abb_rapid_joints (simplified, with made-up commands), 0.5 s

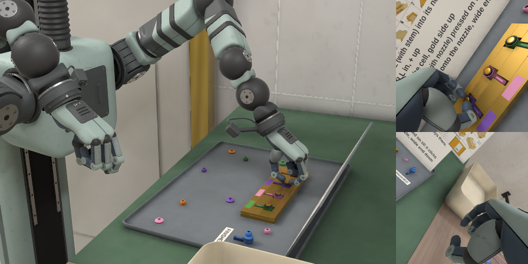R joints 162 60 50 116 74 -11 -38, 455 -308 175, 1 1 -100, 100 0 1, 10, tips 14 23 90, 14 56 92, 6 36 62, -8 34 55. L joints 129 12 42 94 41 1 -11, 594 98 20, 0 0 -100, -100 2 0, 3, tips 14 -27 90, 15 -48 92, 6 -37 59, -8 -35 52. Torso joints 517. Base. Camera 1019 -879 549, -52 78 -36, 84 55 -1
T_ROB_R: MoveAbsJ [162.1,59.5,49.8,116.1,73.8,-11.0,-37.6], v10, fine, tool0;
T_ROB_R: g_MoveTo 10.2;
T_ROB_R: Set_thumb [14.4,23.1,90.4];
T_ROB_R: Set_index [14.4,55.6,91.5];
T_ROB_R: Set_middle [5.7,36.3,62.0];
T_ROB_R: Set_ring [-8.4,33.8,55.5];
T_ROB_L: MoveAbsJ [128.8,12.2,41.7,93.5,41.4,0.8,-10.9], v10, fine, tool0;
T_ROB_L: g_MoveTo 2.8;
T_ROB_L: Set_thumb [14.2,-26.7,90.4];
T_ROB_L: Set_index [15.4,-47.7,91.8];
T_ROB_L: Set_middle [5.5,-36.5,58.6];
T_ROB_L: Set_ring [-8.2,-34.8,51.9];
Set_torso [517.4];
Set_base [0.0,0.0,0.0];

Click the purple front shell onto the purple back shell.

T_ROB_R: MoveAbsJ [162.2,59.6,49.8,116.1,73.9,-11.0,-37.7], v10, fine, tool0;
T_ROB_R: g_MoveTo 10.5;
T_ROB_R: Set_thumb [14.5,23.1,90.4];
T_ROB_R: Set_index [14.3,55.6,91.5];
T_ROB_R: Set_middle [5.7,36.4,61.4];
T_ROB_R: Set_ring [-8.4,33.8,55.1];
T_ROB_L: MoveAbsJ [130.2,11.6,42.6,94.8,41.9,0.2,-10.2], v30, fine, tool0;
T_ROB_L: g_MoveTo 10.8;
T_ROB_L: Set_thumb [14.2,-20.9,90.4];
T_ROB_L: Set_index [14.2,-55.8,91.9];
T_ROB_L: Set_middle [5.5,-36.6,60.6];
T_ROB_L: Set_ring [-8.2,-33.8,53.9];
Set_base [-0.1,0.0,0.0];
